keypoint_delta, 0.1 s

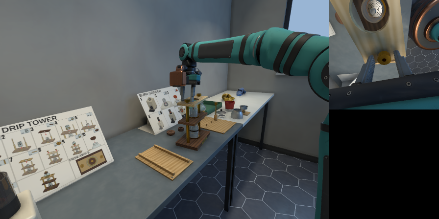R 103 175 744, -9 99 -13, 82 0 -58, 42. Camera 443, -2 29 96, 100 6 0

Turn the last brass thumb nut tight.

R490499485523502522514503534
